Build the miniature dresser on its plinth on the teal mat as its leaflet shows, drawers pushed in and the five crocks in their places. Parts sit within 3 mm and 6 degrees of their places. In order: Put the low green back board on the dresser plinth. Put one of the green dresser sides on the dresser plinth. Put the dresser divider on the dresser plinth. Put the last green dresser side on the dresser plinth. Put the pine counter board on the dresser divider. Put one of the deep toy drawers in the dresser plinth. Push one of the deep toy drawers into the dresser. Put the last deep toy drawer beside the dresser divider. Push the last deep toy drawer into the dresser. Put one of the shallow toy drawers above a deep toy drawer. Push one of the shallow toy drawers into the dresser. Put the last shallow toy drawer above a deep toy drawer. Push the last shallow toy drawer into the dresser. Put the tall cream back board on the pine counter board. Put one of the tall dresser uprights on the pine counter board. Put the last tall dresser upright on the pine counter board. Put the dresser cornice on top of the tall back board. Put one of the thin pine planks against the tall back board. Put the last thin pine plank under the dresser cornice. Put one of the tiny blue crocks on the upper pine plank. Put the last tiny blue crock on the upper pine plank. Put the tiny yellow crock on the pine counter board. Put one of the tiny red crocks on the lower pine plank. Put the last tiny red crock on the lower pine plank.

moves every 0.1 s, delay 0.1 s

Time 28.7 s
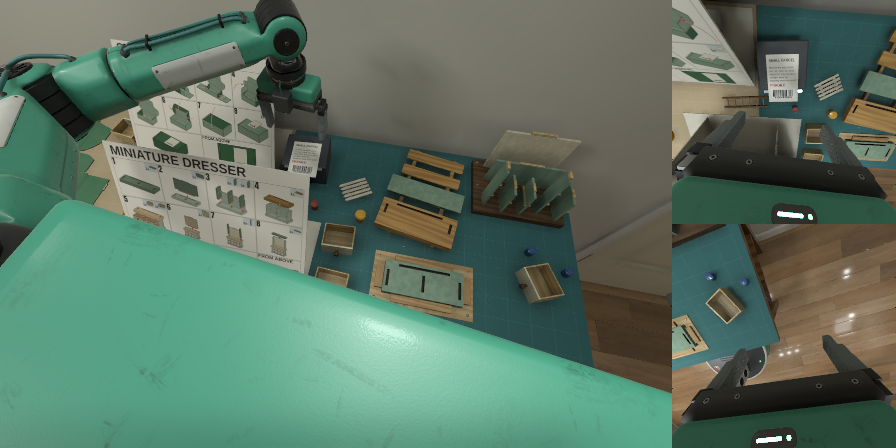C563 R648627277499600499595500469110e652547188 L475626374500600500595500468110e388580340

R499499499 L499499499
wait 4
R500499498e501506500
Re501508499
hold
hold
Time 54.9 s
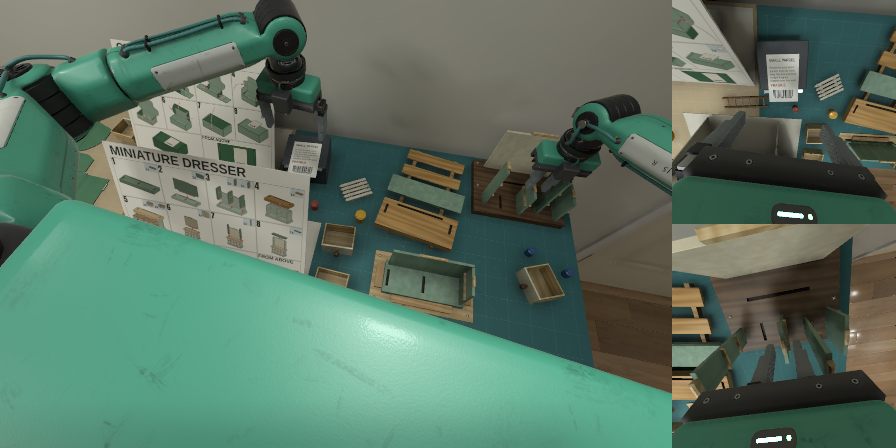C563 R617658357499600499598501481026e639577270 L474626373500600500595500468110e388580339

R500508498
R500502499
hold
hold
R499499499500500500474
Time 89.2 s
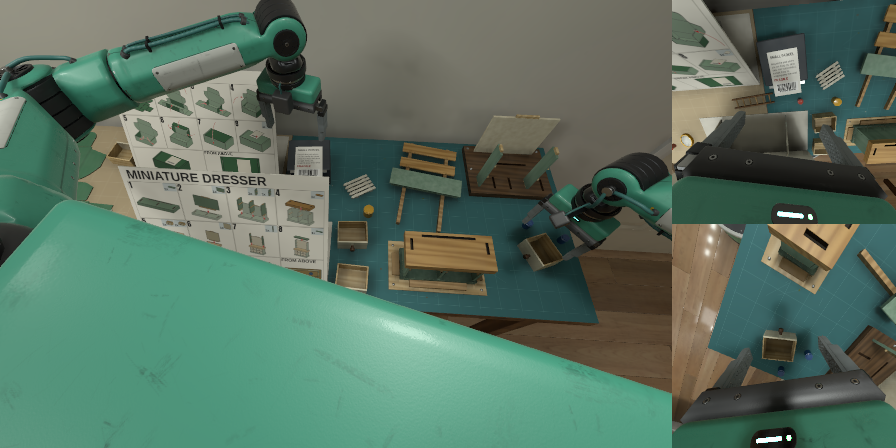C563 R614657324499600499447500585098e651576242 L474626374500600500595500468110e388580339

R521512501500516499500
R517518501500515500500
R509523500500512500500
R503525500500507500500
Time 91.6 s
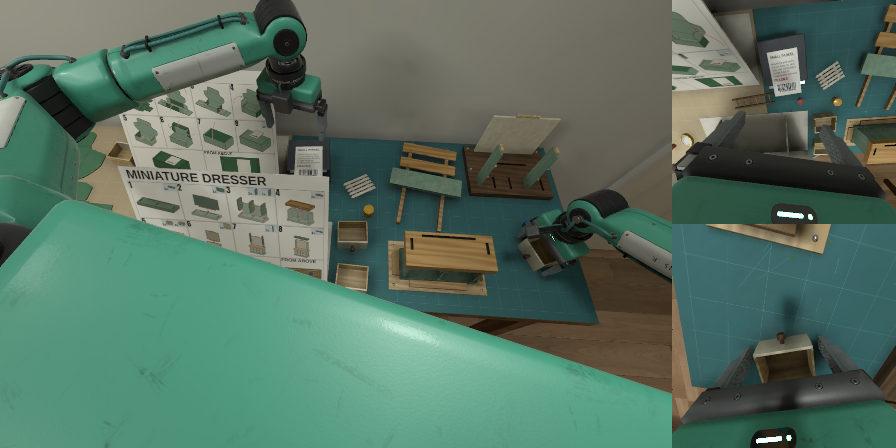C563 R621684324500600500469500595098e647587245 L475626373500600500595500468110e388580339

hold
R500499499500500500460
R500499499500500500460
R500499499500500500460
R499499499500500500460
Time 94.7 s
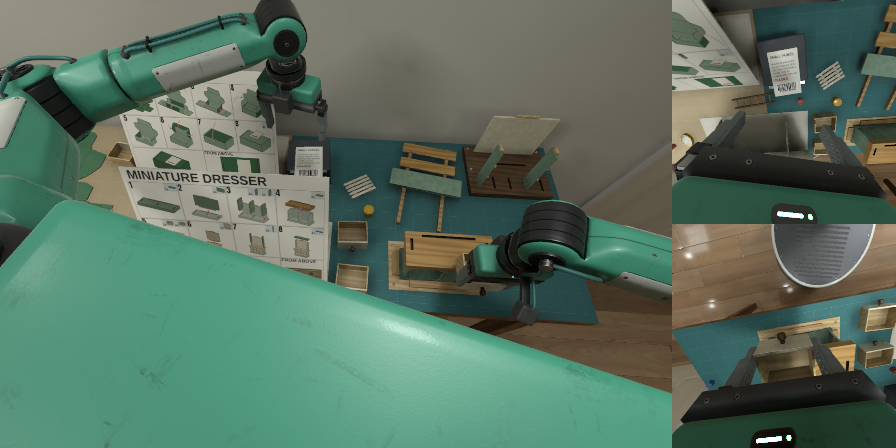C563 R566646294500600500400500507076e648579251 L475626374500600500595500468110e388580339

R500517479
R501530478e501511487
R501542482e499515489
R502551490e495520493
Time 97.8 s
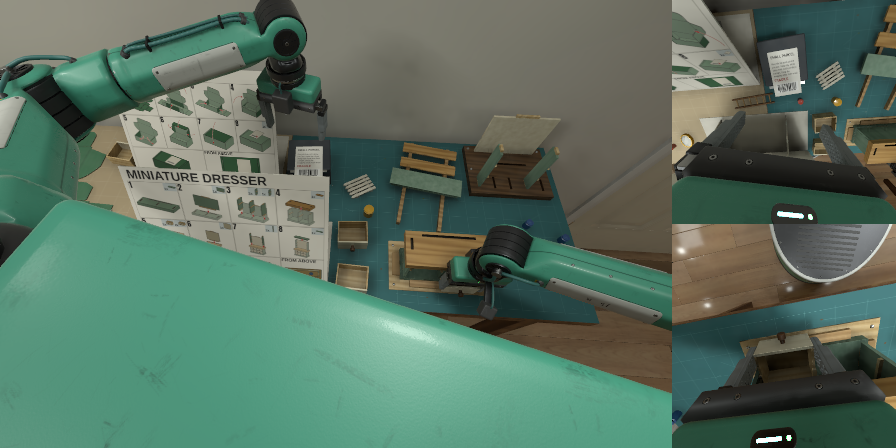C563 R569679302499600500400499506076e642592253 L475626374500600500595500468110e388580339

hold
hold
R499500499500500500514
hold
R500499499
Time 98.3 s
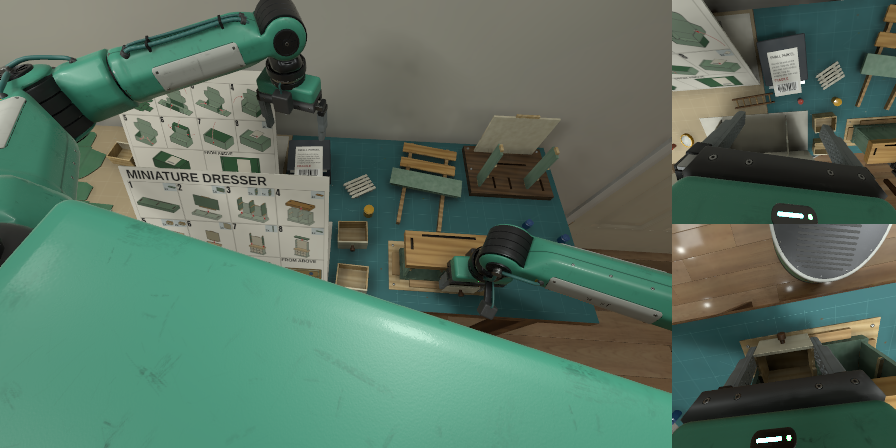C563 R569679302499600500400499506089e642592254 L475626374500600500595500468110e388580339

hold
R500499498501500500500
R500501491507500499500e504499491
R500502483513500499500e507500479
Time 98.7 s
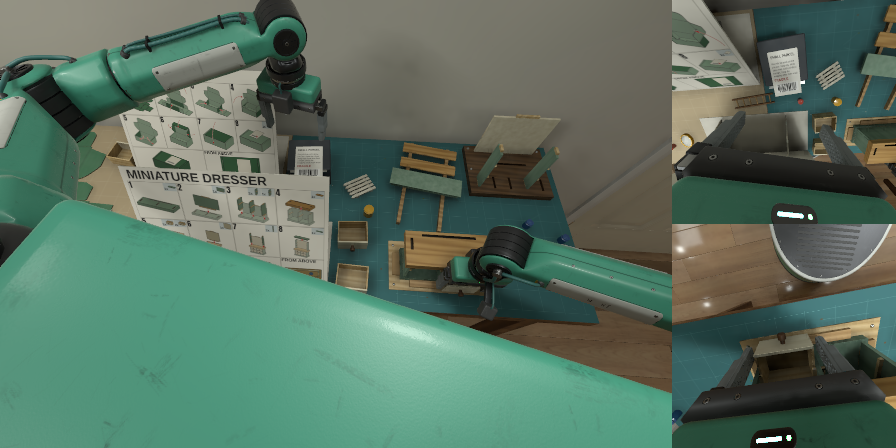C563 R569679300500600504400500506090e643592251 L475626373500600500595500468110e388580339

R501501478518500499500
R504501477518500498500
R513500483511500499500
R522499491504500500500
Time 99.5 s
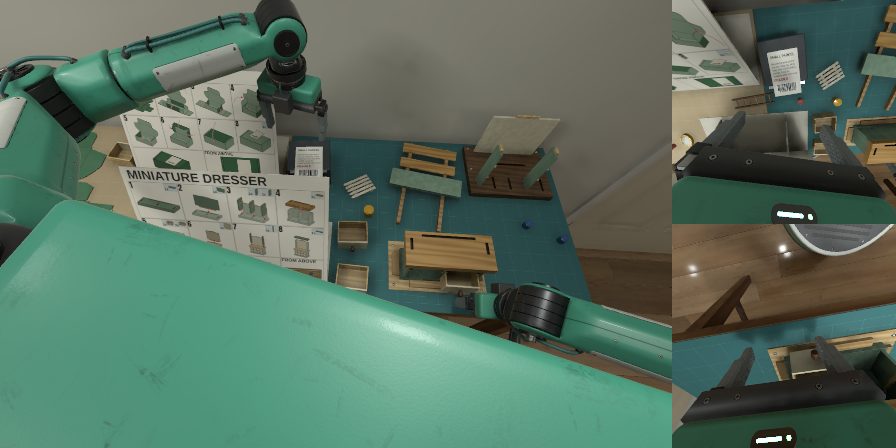C563 R580680293501596527400500506090e650588232 L475626374500600500595500468110e388580340

R503499512
R501499513
R500499512
R501499511
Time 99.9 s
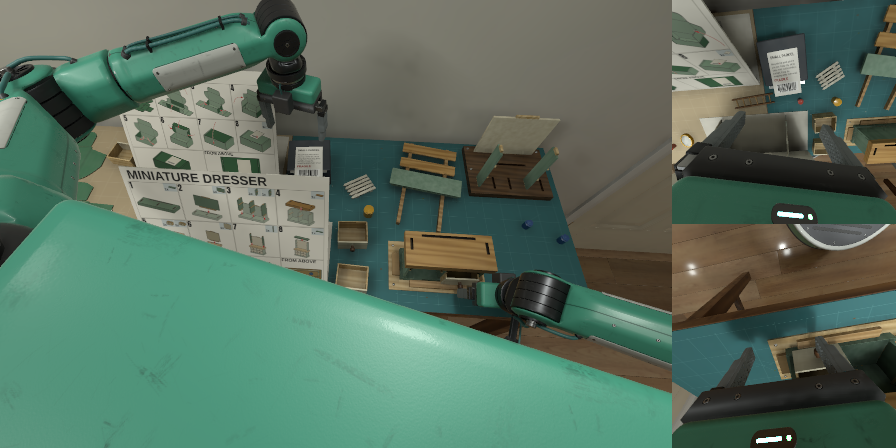C563 R581680299502596527400500506090e649588236 L475626374500600500595500468110e388580339

R500499506
hold
hold
R500499500
hold
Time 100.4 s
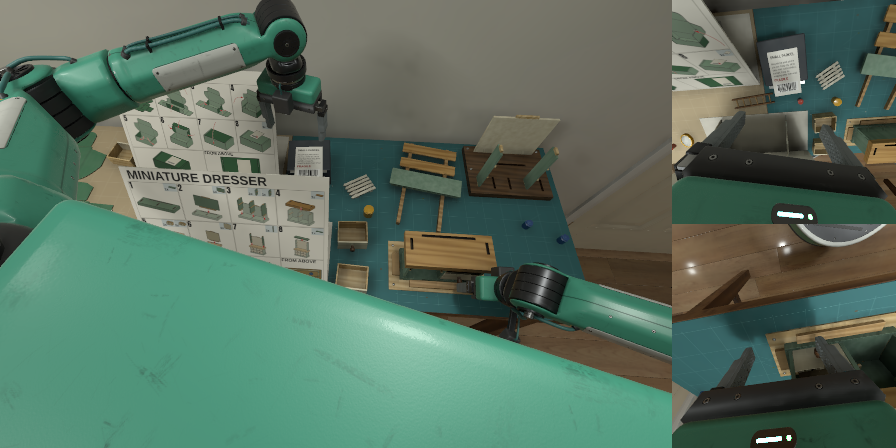C563 R581680301502596527400500506090e649588237 L475626374500600500595500468110e388580340

hold
hold
R499492491
R497482483
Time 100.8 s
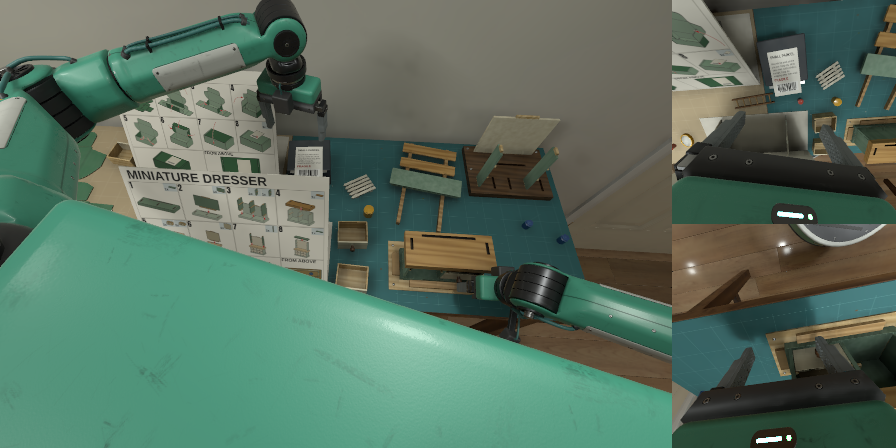C563 R581679300502596527400500506090e649587236 L475626374500600500595500468110e388580339

R495469486499500500500
R492459495498500500500e505483504
R483453506496499500500
R472453515494499500500
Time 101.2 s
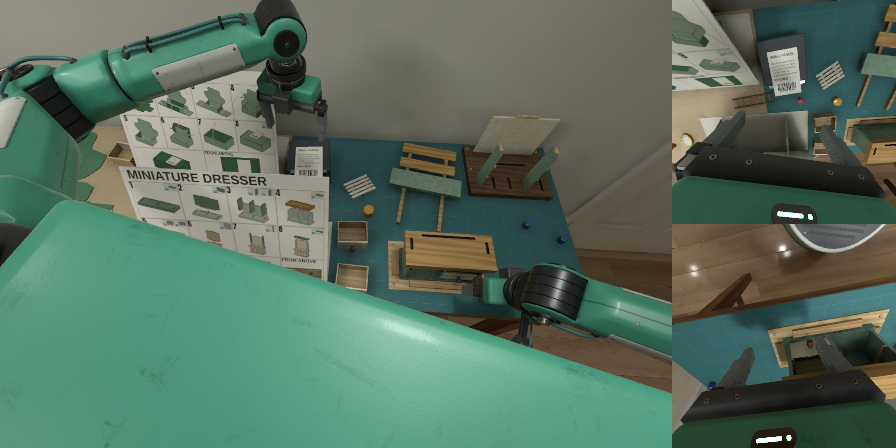C563 R578665297502597525400500506090e651581237 L475626374500600500595500468110e388580340

R459464523494499500500
R450477528494499500500e474509568
R446488531494499501500e465510571
R445496531494499501500e459512566
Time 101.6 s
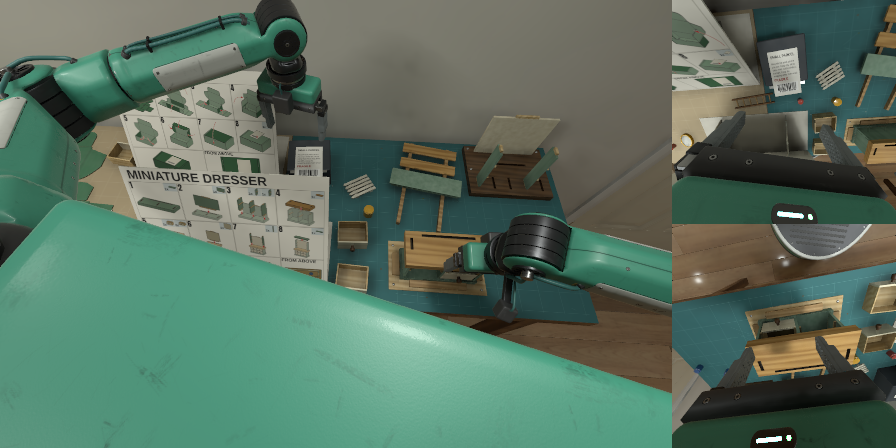C563 R557651309501599515400500504090e641584264 L475626374500600500595500468110e388580339

R445499531494499500500
R445499531495499500500
R445502531495499501500
R447506530495499501500
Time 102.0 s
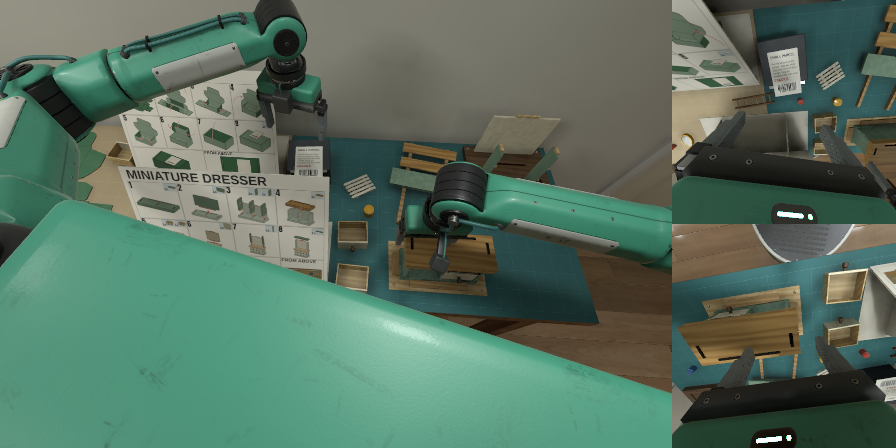C563 R535651321501600507400500503090e619589288 L475626373500600500595500468110e388580339

R454514525496500500500
R464523520497500500500
R476532512
R486537505500500501500
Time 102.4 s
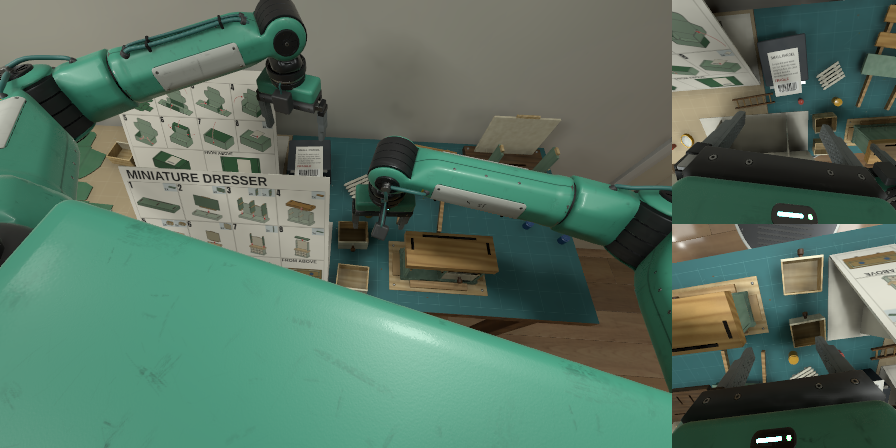C563 R516661332501600500400501502090e601596297 L475626373500600500595500468110e389580339

R491533501
R493525500
R496513499
hold
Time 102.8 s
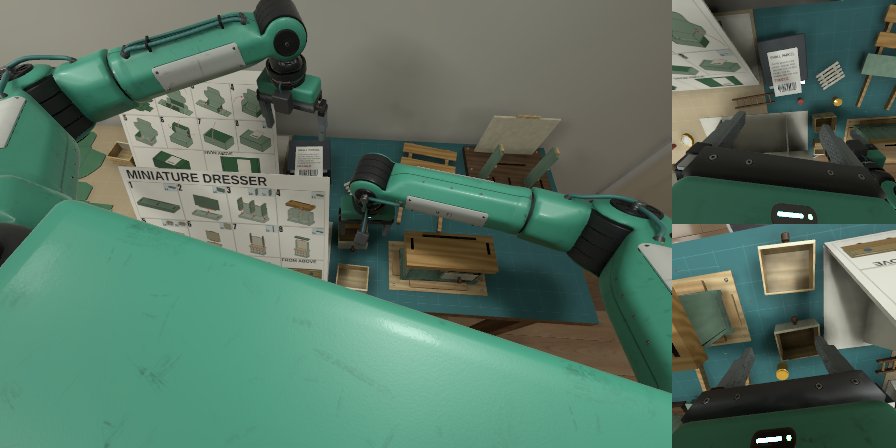C563 R512672333500600500400500502090e596601297 L475626373500600500595500468110e388580339

R501499499500500500500
hold
R500500499500499500514
R496507497e495500502
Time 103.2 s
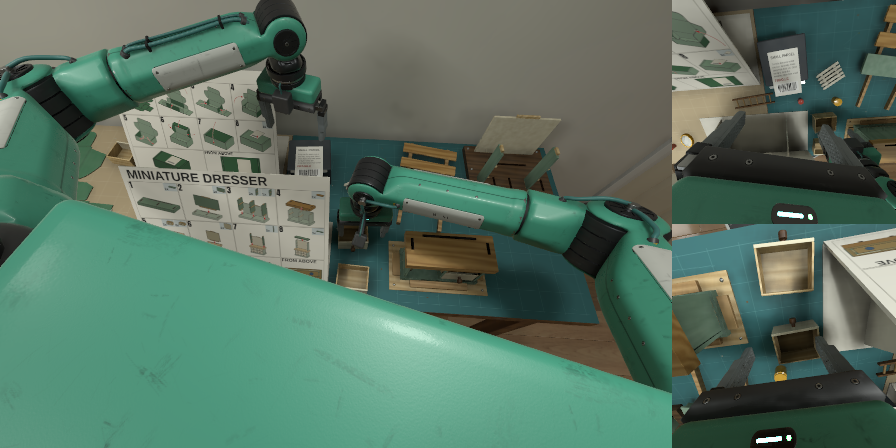C563 R512672333500600500400500502090e596601297 L475626373500600500595500468110e388580339

R492513495500499500500
R494516497
R498517498
R500516498
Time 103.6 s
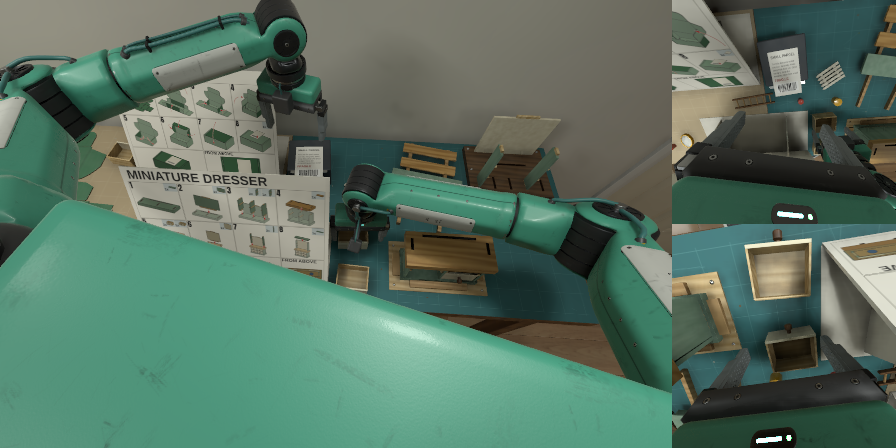C563 R509678332500600500400500501104e593604296 L475626373500600500595500468110e389580339

R501514499
R501507499
hold
R500499499
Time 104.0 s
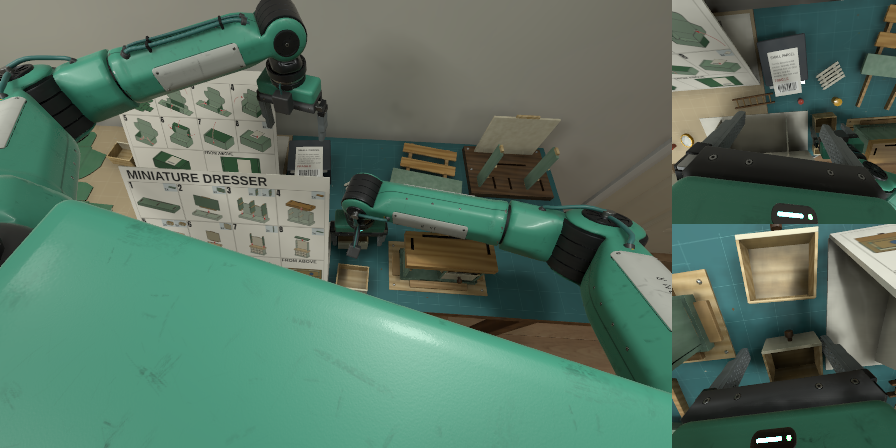C563 R509683332500600500400500501104e592606296 L475626373500600500595500468110e388580339

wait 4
R501499499
hold
hold
hold
R501499498500500500460
R501499498500500500460
R501500499500500500460
R501500499500500500460
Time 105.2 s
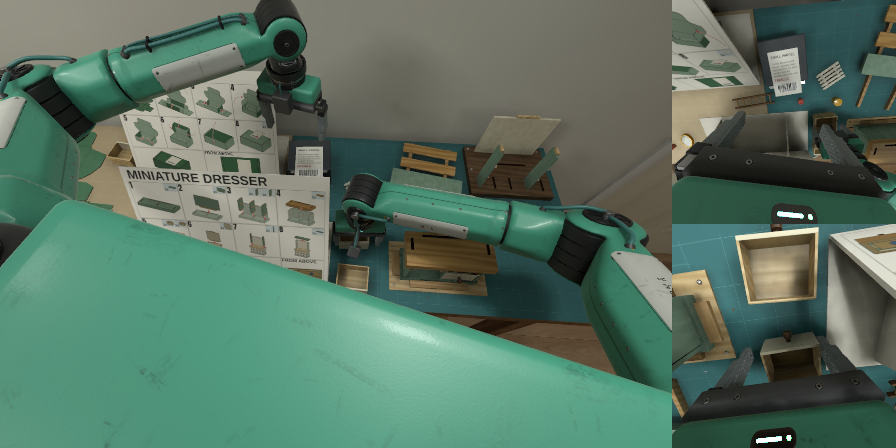C563 R509683332500600500400500501077e592606296 L475626373500600500595500468110e388580339

R501500499500500500490
R501499499500500500490
R502494500500500500490
R504485502
R507473504
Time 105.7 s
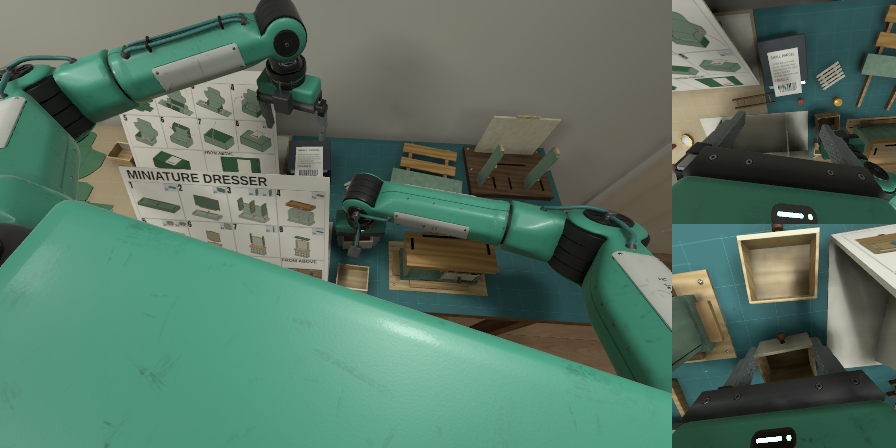C563 R510682332500600499400500501076e593604296 L475626373500600500595500468110e388580339

R509463506
R509453503
R509444498500501500500
R513442491
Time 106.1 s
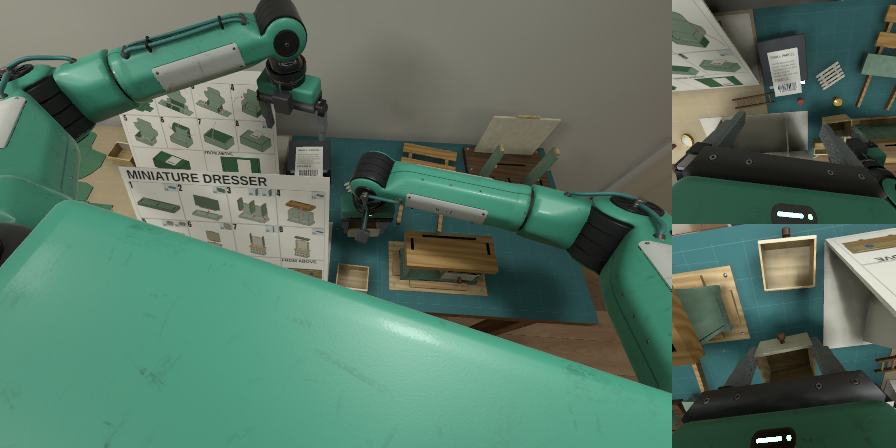C563 R514664334500600500400500501076e600595298 L475626373500600500595500468110e388580339

R521446483500501500500
R532457475500501500500
R542471467
R549484462499502500500
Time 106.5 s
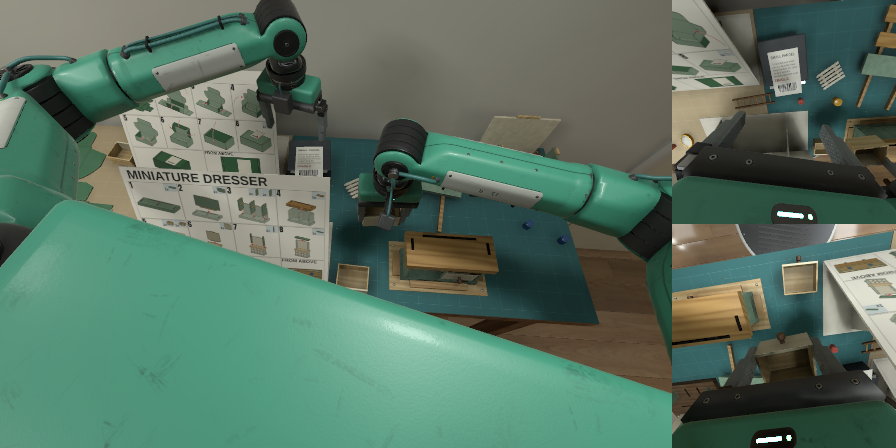C563 R525643326500600501400500503076e615586293 L475626373500600500595500468110e389580339

R551494461
R552500460e545491455
R552502460500501499500e545489449
R549504461e540490446
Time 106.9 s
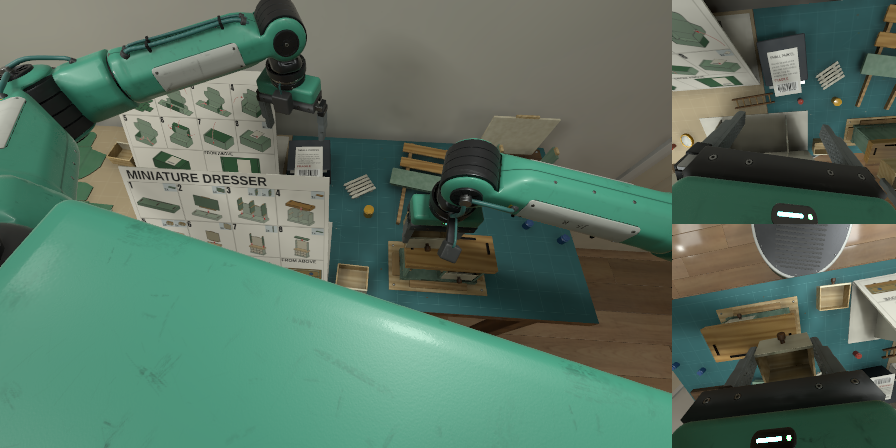C563 R547640310500600501400500504076e636582273 L475626373500600500595500468110e388580339

R546508464499501500500
R536511471499501500500
R524512481
R513510490
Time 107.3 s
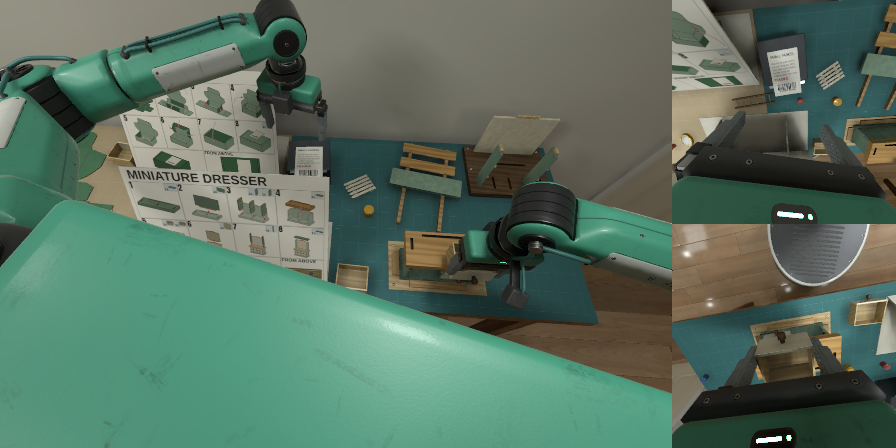C563 R564644297500600500400500506076e647580253 L474626374500600500595500468110e388580340

R505505496
hold
hold
hold
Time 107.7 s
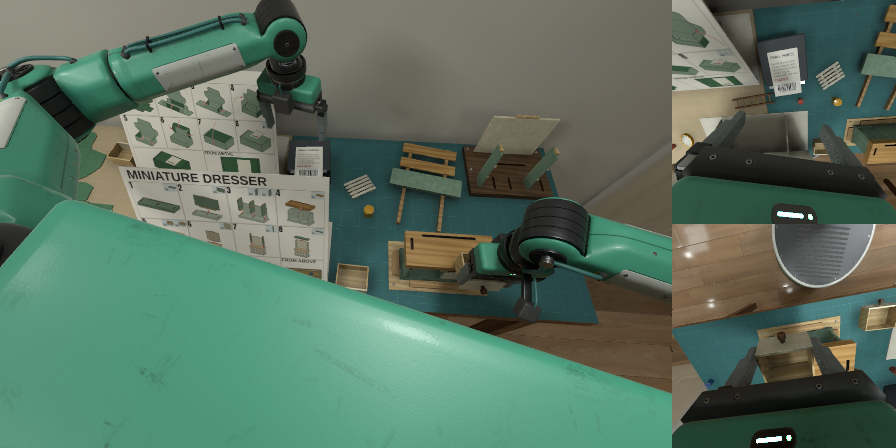C563 R567646295500600500400500506076e648580251 L475626374500600500595500468110e388580339

hold
R499499499
hold
R499500499
R499500499
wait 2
R500499499504500500500
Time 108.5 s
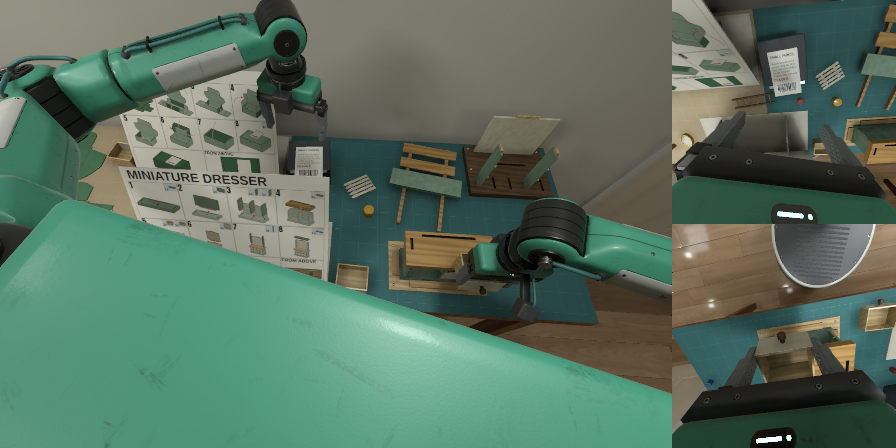C563 R567647295500600500400500506076e648580251 L475626374500600500595500468110e388580339

R500498499508500499500
R500498498509500499500
R499498498508501499500
hold
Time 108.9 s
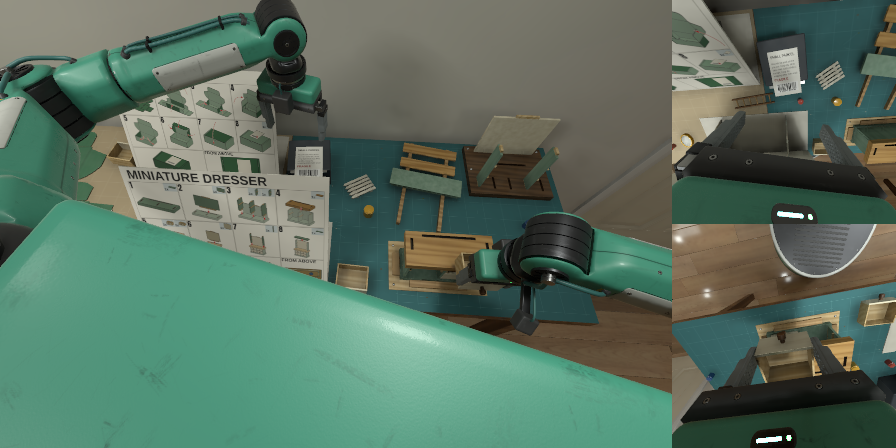C563 R567646295501599512400500507076e649581248 L475626374500600500595500468110e388580340

R500499500501500500500
R500500500
hold
R499500497
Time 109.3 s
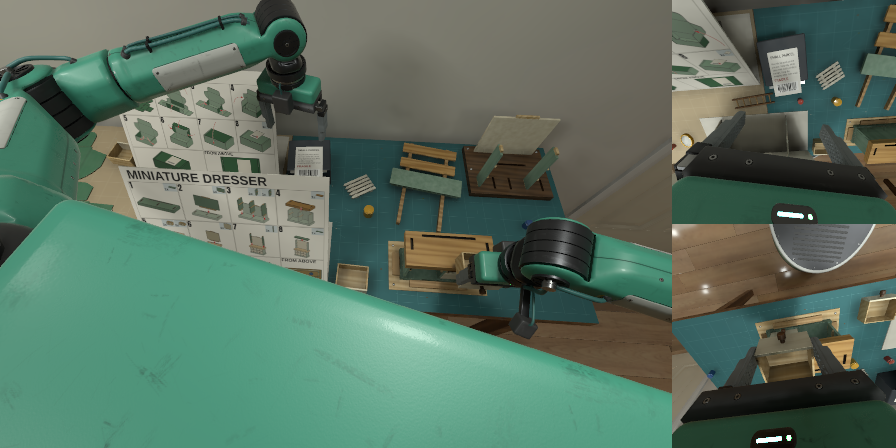C563 R567646295501599513400500507076e649581247 L475626374500600500595500468110e388580339

R494504491
R489510485
R482520481e493517506
R477530480501500500500e488523510
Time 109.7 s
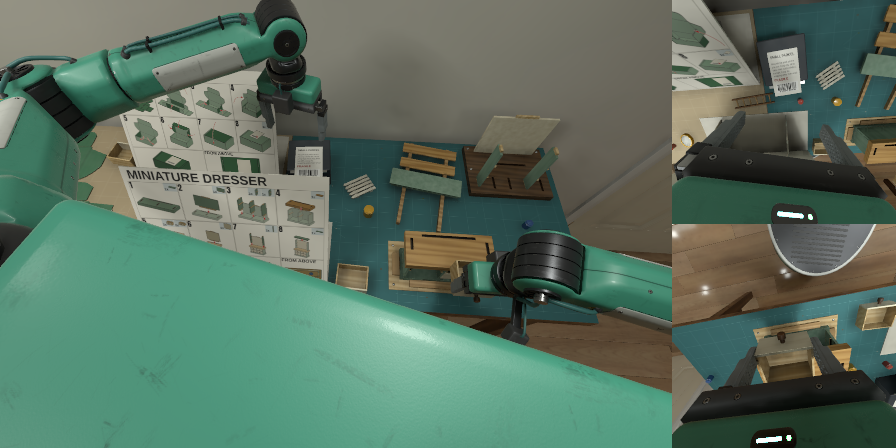C563 R562651290501599513400500507076e647586248 L475626374500600500595500468110e388580340

R474539488
R473545497
R476543501
R481535503
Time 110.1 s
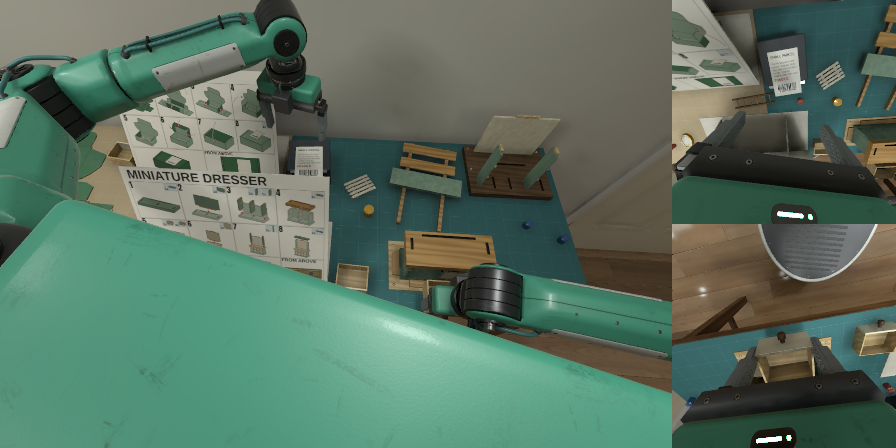C563 R551670287501599513400500507076e638600254 L475626374500600500595500468110e388580339

R488524508
R494514513
R498506515e495499511
R501502515
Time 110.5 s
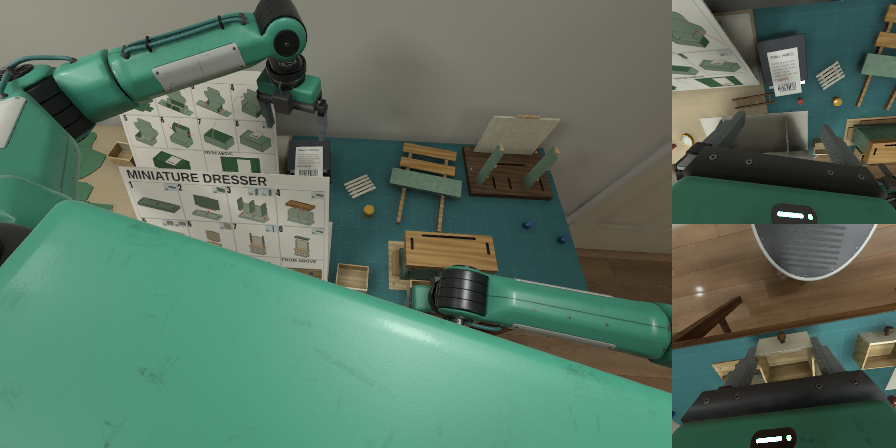C563 R547678292501599513400500507076e633604258 L475626374500600500595500468110e388580340

R501500509
hold
hold
hold
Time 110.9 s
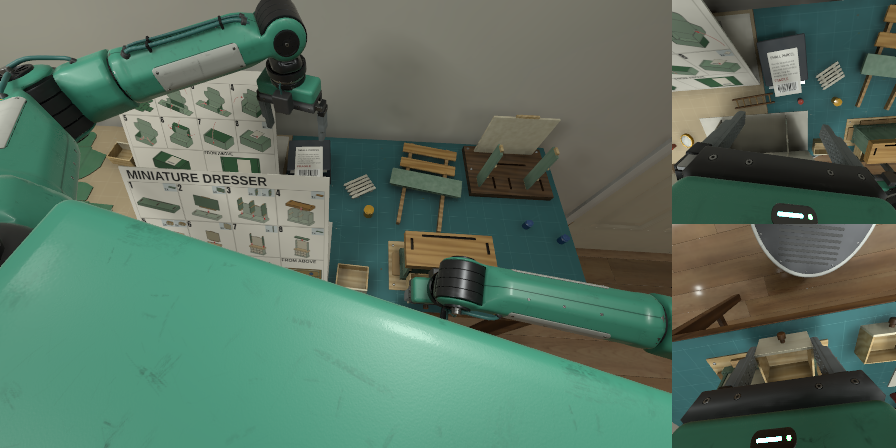C563 R548678295501599514400500507076e633604259 L475626374500600500595500468110e388580339

hold
R500498500
R500497501
R500498502
R500499503
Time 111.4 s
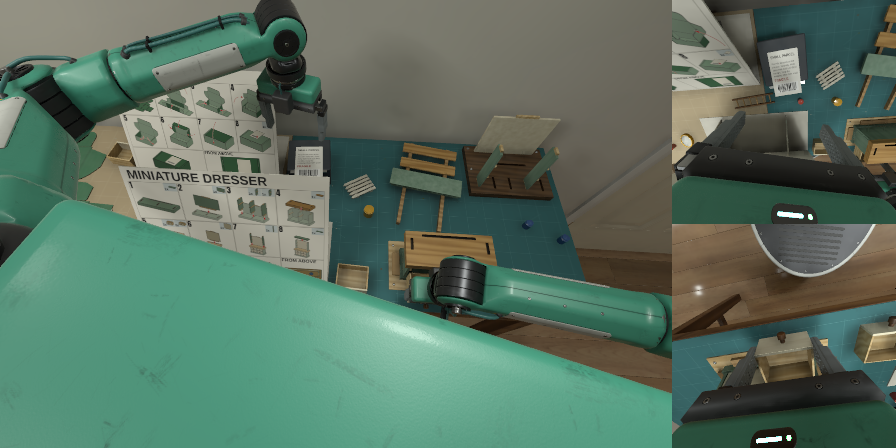C563 R548677295501599513400500507076e633603259 L475626374500600500595500468110e388580339

R500499504
R501499504
hold
hold
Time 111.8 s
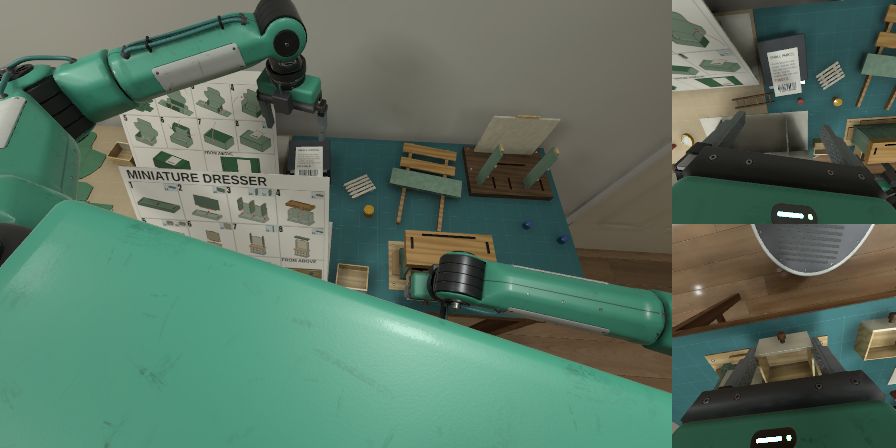C563 R548677297501599513400500507076e633603260 L475626374500600500595500468110e388580339

R500499499
hold
R500499500
R500500505
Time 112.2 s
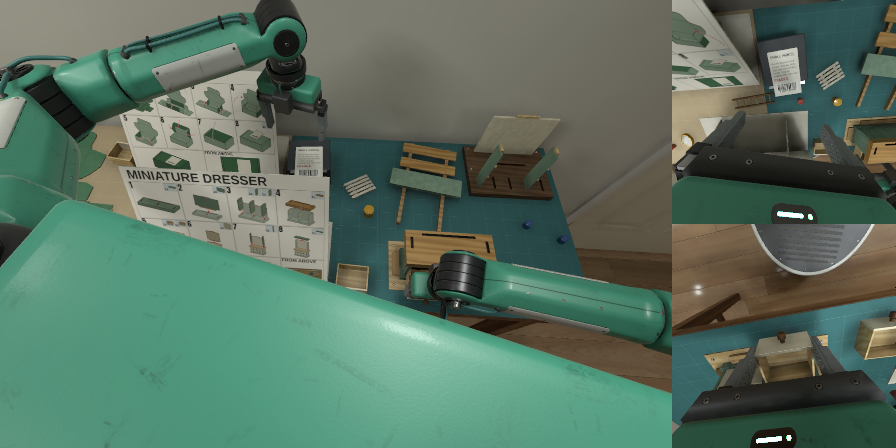C563 R548677297501599513400500507076e633603260 L475626374500600500595500468110e388580339

R501502511
R501501514
R501499513
R500500507
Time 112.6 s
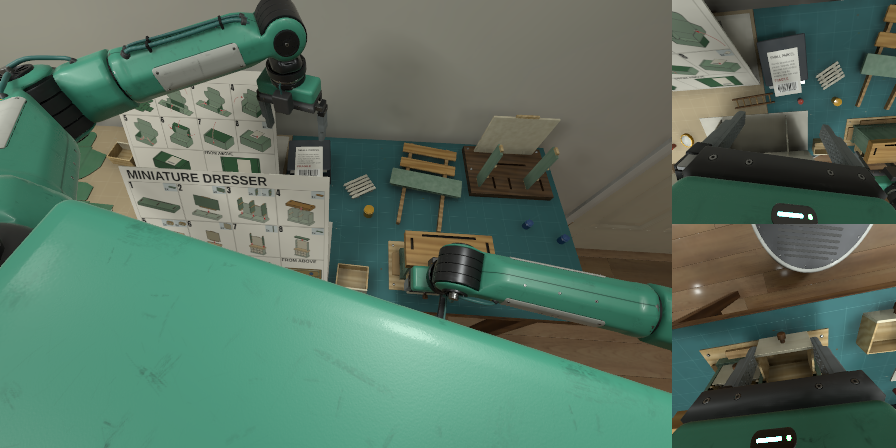C563 R548678302501599513400500507076e632603262 L475626374500600500595500468110e388580339

hold
R500500499
hold
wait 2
R500500499500500501514
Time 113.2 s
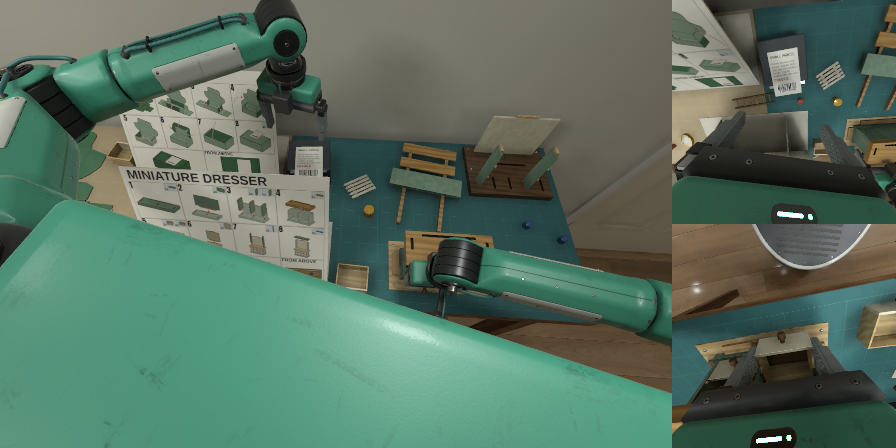C563 R548678303501599514400500507076e632603262 L475626374500600500595500468110e388580339

hold
hold
hold
R500500494502500499500
